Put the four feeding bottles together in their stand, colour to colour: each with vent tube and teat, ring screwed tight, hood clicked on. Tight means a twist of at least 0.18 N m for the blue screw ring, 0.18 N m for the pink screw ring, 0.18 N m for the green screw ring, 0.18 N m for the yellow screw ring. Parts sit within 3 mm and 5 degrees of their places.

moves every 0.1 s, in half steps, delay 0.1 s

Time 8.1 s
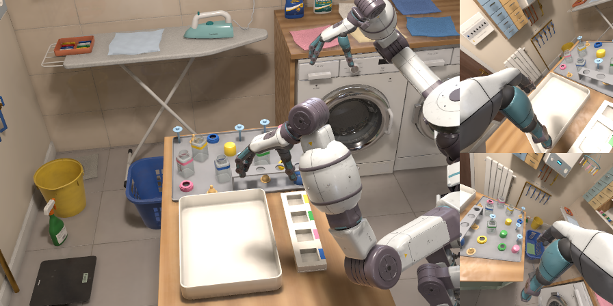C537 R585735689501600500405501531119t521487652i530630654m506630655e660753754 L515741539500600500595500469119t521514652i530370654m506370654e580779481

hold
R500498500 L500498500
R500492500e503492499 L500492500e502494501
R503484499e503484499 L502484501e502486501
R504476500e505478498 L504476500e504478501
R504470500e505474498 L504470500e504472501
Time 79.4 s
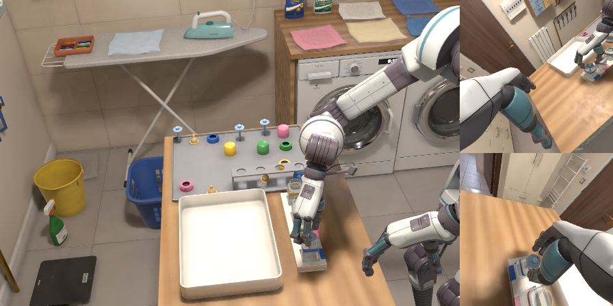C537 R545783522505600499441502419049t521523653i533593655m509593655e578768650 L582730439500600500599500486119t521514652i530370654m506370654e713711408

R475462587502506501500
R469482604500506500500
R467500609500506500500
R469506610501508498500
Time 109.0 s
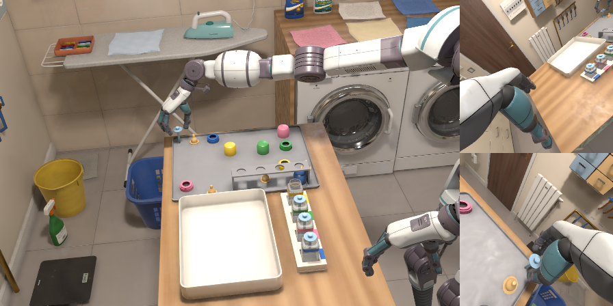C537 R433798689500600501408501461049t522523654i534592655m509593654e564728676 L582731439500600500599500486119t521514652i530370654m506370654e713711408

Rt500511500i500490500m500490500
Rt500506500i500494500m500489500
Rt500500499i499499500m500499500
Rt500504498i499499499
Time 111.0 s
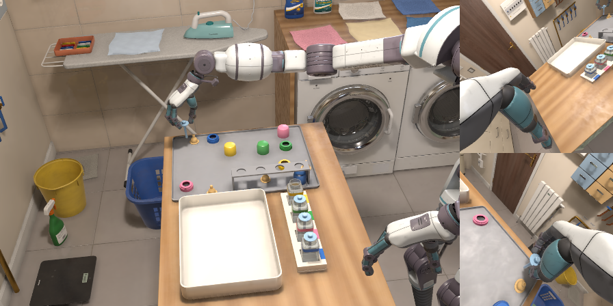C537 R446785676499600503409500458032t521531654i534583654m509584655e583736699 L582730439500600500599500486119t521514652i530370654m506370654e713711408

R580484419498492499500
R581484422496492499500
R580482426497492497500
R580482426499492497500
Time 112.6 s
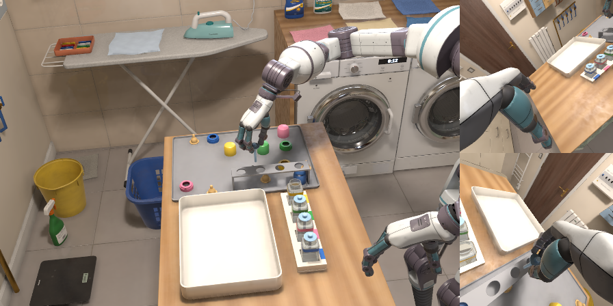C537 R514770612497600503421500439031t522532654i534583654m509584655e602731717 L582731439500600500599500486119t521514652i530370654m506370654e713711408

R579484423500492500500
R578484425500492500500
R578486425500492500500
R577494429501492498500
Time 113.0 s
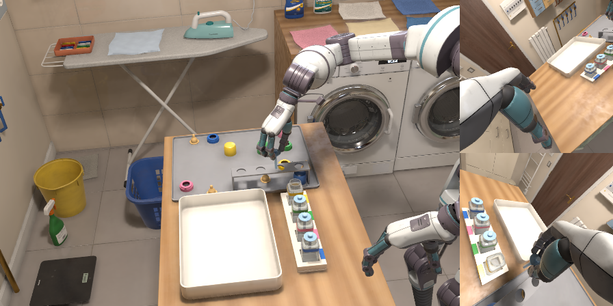C537 R528767597496600504424499435031t523532654i534583654m509584655e600736713 L582731439500600500599500486119t521514652i530370654m506370654e713711408

R560512444
R538526463498496499500t499505499
R517524483
R506510496
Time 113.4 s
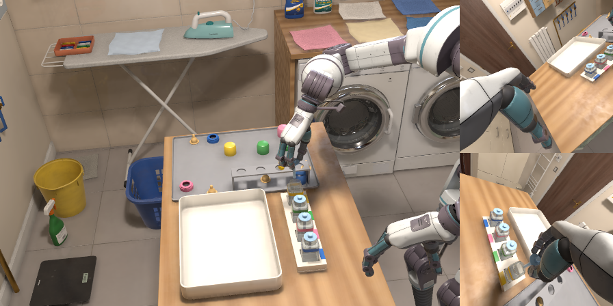C537 R541769585496600503427499432031t522532654i534583654m509584655e598744707 L582731439500600500599500486119t521514652i530370654m506370654e713711408

R500500500
hold
hold
R502510501502500505500
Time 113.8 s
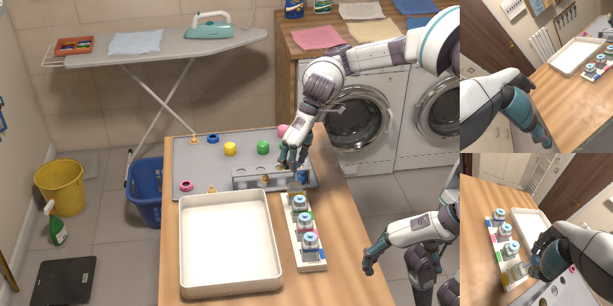C537 R542770585496600503427499431031t522532654i534583654m509584655e598744707 L582731439500600500599500486119t521514652i530370654m506370654e713711408

R504524501505500510500
R504546500
R503562499501500503500
R500566500
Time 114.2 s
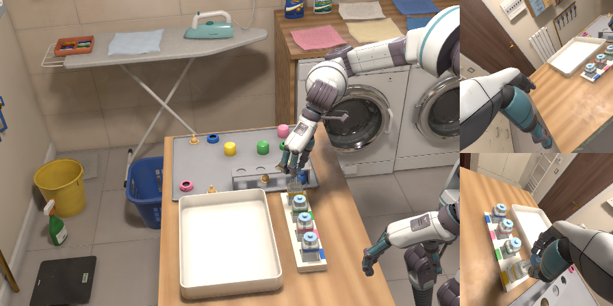C537 R542778585492600505427498431031t522532654i534583654m509584655e601747707 L582731439500600500599500486119t521514652i530370654m506370654e713711408

R500558500
R500544500
R500530500
R500514500
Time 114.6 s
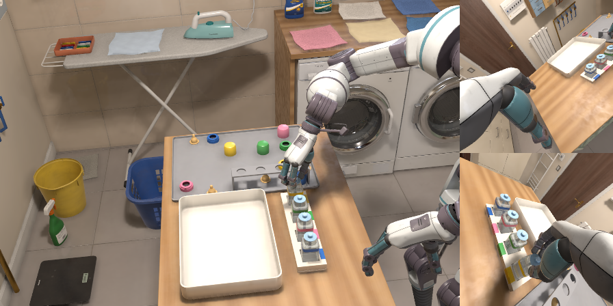C537 R542788585492600505427498431031t522532654i534583654m509584655e604750707 L582731439500600500599500486119t521514652i530370654m506370654e713711408

hold
hold
Rt500503499i500499500m500499499
Rt500499500i500499500m500499500
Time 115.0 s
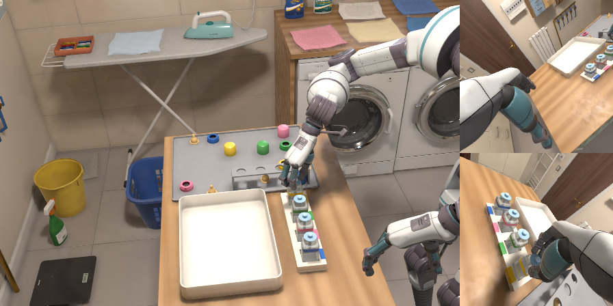C537 R542788585492600505427497431031t522532653i534583654m509584655e604750707 L582731439500600500599500486119t521514652i530370654m506370654e713711408

Ri500501500m500501500
Rt500499500
Rt500499500i500502500m500502500
Rt500499500i500502500
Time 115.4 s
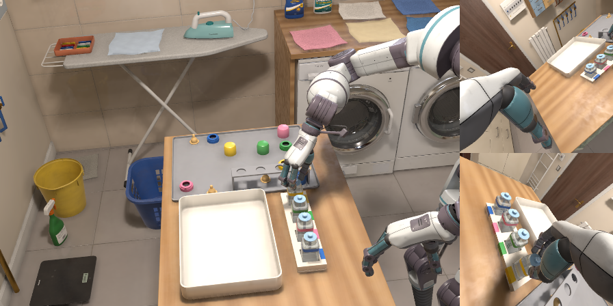C537 R542789585492600505427497431035t521530654i534584655m509586655e604750708 L582731439500600500599500486119t521514652i530370654m506370654e713711408

Rt500495500i500506500m500505500
Ri500506500m500505500
hold
Rm500501500
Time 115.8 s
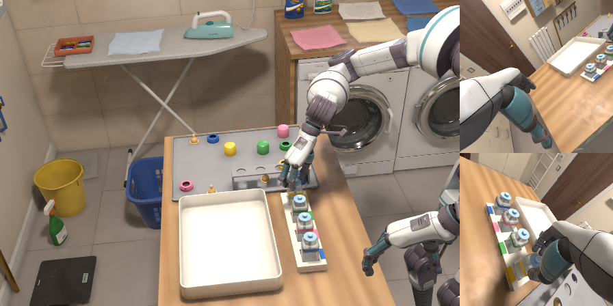C537 R542789585492600505427497431045t521525654i534591655m509591655e604750708 L582731439500600500599500486119t521514652i530370654m506370654e713711408

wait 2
R500490500t500498500i499502500m500502500
R500474500
R500458500
R501446498i500501500
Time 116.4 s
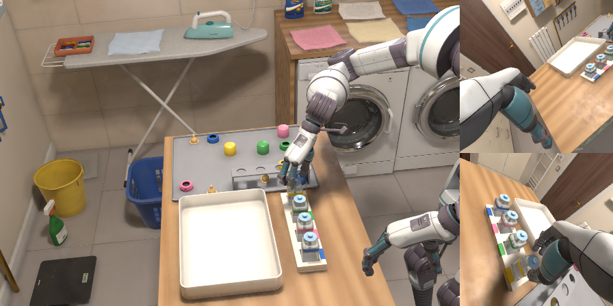C537 R542784585492600505427497431049t521524653i533593655m509593655e603749708 L582731439500600500599500486119t521514652i530370654m506370654e713711408

R500444500
R500456500
R500472500
hold
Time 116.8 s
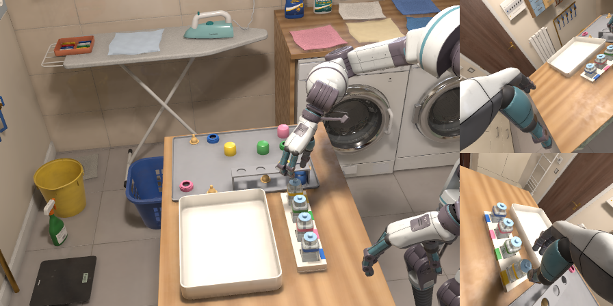C537 R542775585492600505427497431049t521523653i533593655m509593655e600746707 L582731439500600500599500486119t521514652i530370654m506370654e713711408

R500496500
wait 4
Rt500495500i499506501m499495497
Rt500485501i496518502m498479484
Rt500474501i493525501m498464461
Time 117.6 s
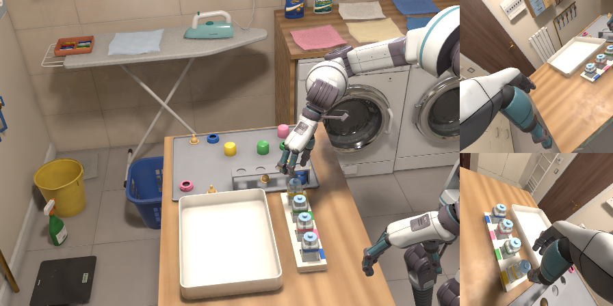C537 R542774585492600505427497431052t521521654i533596655m509590653e599746707 L582731439500600500599500486119t521514652i530370654m506370654e713711408

Rt501471499i493528498m500469450
Rt501477497i493519496m501484457
Ri494510497m501497481
Rm501498492
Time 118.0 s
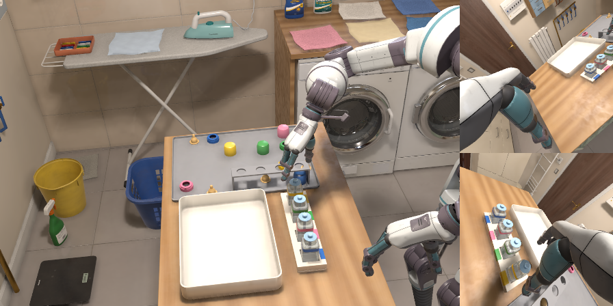C537 R542774585492600505427497431081t522490653i524627654m508555598e599746707 L582731439500600500599500486119t521514652i530370654m506370654e713711408

Rm500500496
R501502503t500506501i500499500
R504506517500506500500t499510501i500496501
R510510536501512498500t499512501i500493502
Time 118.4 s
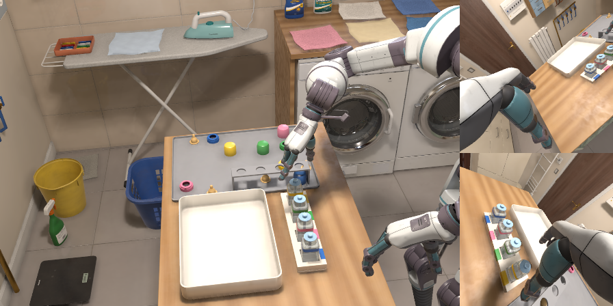C537 R542774585492600505427497432081t522490653i521628653m508554593e600745708 L582731439500600500599500486119t521514652i530370654m506370654e713711408

R516518560499518497500t500511500i500490501
R523524575499522497500t500511500i500489501
R526526583497524497500t500511500i500489500
R523526584497526497500t500511500i500490500e547398572
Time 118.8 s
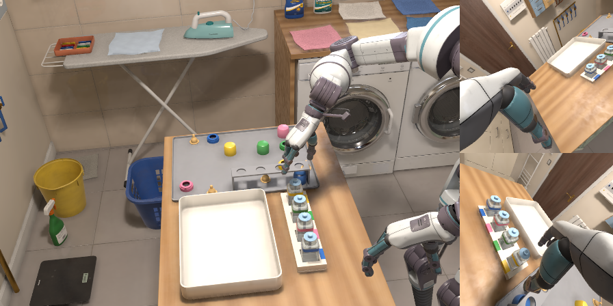C537 R546778598494600505418498443060t522504653i522616655m508555593e610734721 L582731439500600500599500486119t521514652i530370654m506370654e713711408

R522524577497524497500t500511500i500490500
R518522565499520497500t500511500i500489500
R516520558499518497500t500510500i500489500
R514518553499516497500t500509500i500489500
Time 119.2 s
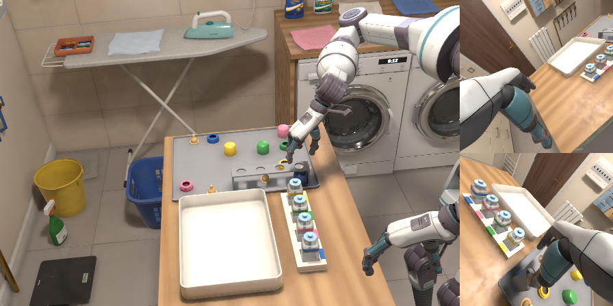C537 R551783614497600504410499457040t521518653i522603655m508555593e616709732 L582730439499600500599501486119t521514652i530370654m506370654e713711408

R514518548499514497500t500508500i500489500e470334501
R514518546499514497500t500508500i501489500e471358491
R514518548497514497500t500509500i501489500e487394489
R513532554497516497500t500509500i501489500
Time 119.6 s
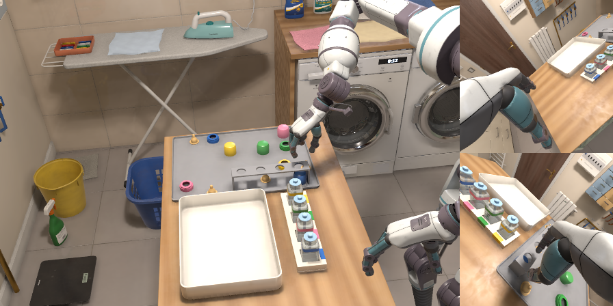C537 R554787624499600503406500467024t521528653i522589655m508554593e611679731 L582731439500600500599500486119t521514652i530370654m506370654e713711408

R517554562499518497500t500508500i500494500
R517566551499516497500t500503500i500495500
R508554529498508499500t500499500
R502536511500504500500t500505498i501492498m500500498
